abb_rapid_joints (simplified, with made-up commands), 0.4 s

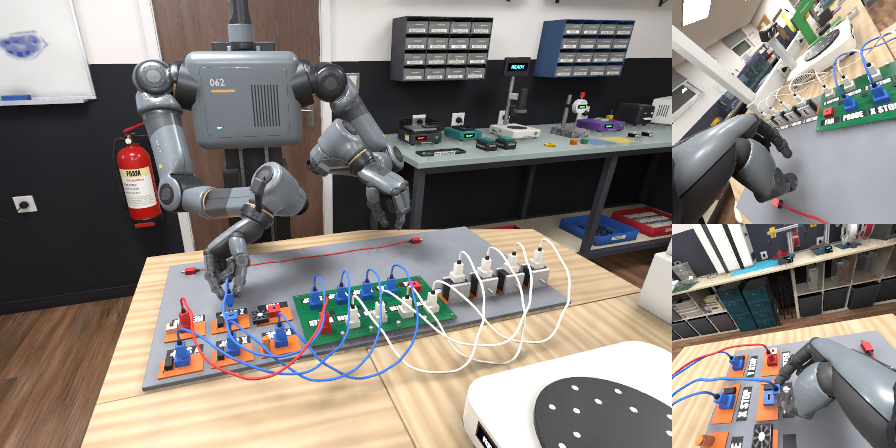R joints 26 -2 -43 84 -29 -107 161, 587 -47 57, 71 4 -71, -19 -95 -25, 0, tips 14 35 123, 24 58 125, 6 45 63, -14 42 56. L joints -2 40 -28 135 -16 -108 72, 438 305 97, 5 22 -97, -71 -68 -19, 11, tips 16 -27 123, 25 -65 125, 6 -44 74, -13 -40 66. Torso joints 690. Base. Camera 1190 36 444, -90 17 -41, 19 98 -1
T_ROB_R: MoveAbsJ [26.0,-2.5,-42.8,83.6,-29.4,-107.1,160.9], v10, fine, tool0;
T_ROB_R: g_MoveTo 0.0;
T_ROB_R: Set_thumb [13.6,35.1,123.3];
T_ROB_R: Set_index [24.5,57.9,124.7];
T_ROB_R: Set_middle [5.6,44.7,63.2];
T_ROB_R: Set_ring [-13.5,42.4,56.5];
T_ROB_L: MoveAbsJ [-2.4,40.0,-27.6,135.1,-15.7,-107.7,72.4], v10, fine, tool0;
T_ROB_L: g_MoveTo 10.9;
T_ROB_L: Set_thumb [16.4,-27.3,123.1];
T_ROB_L: Set_index [25.2,-65.2,124.6];
T_ROB_L: Set_middle [5.6,-44.2,74.3];
T_ROB_L: Set_ring [-13.1,-40.3,66.2];
Set_torso [689.7];
Set_base [0.0,0.0,0.0];

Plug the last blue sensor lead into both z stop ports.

T_ROB_R: MoveAbsJ [28.8,-1.6,-43.4,81.3,-26.5,-107.3,163.7], v30, fine, tool0;
T_ROB_R: Set_thumb [17.7,46.2,120.2];
T_ROB_R: Set_index [23.5,46.8,120.6];
T_ROB_R: Set_middle [5.6,44.8,64.0];
T_ROB_R: Set_ring [-13.4,42.4,56.4];
T_ROB_L: MoveAbsJ [-2.1,40.3,-27.7,135.1,-15.4,-107.8,72.7], v10, fine, tool0;
T_ROB_L: Set_thumb [15.8,-27.2,122.9];
T_ROB_L: Set_index [25.5,-65.2,124.6];
T_ROB_L: Set_middle [5.6,-44.2,74.5];
T_ROB_L: Set_ring [-13.3,-40.2,66.3];
Set_base [-0.1,0.0,0.0];
